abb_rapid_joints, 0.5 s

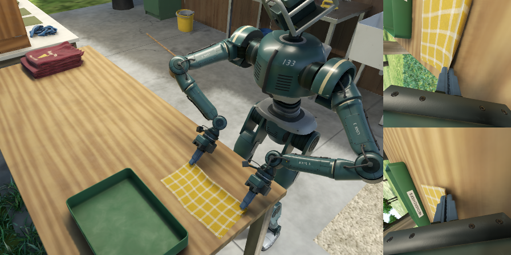R joints 81 22 -129 112 -164 74 32, 454 -92 22, 72 -1 -70, -70 -1 -72, 2. L joints 50 54 -92 119 3 -66 0, 451 205 22, 71 1 -71, -71 0 -71, 2. Torso joints 426. Base. Camera 1027 591 926, -50 -60 -62, -77 64 0
T_ROB_R: MoveAbsJ [81.2,22.1,-129.0,112.3,-164.2,74.5,32.3], vmax, fine, tool0;
T_ROB_R: g_MoveTo 2.0;
T_ROB_L: MoveAbsJ [49.7,53.7,-92.5,118.9,3.1,-65.6,0.0], vmax, fine, tool0;
T_ROB_L: g_MoveTo 2.0;
Set_torso [425.7];
Set_base [0.0,0.0,0.0];

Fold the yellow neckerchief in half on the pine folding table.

T_ROB_R: MoveAbsJ [81.6,22.5,-128.7,112.5,-164.2,74.2,32.2], vmax, fine, tool0;
T_ROB_R: g_MoveTo 22.0;
T_ROB_L: MoveAbsJ [50.1,53.9,-92.3,118.8,2.9,-65.1,-0.5], vmax, fine, tool0;
T_ROB_L: g_MoveTo 22.0;
Set_base [0.0,0.1,0.0];
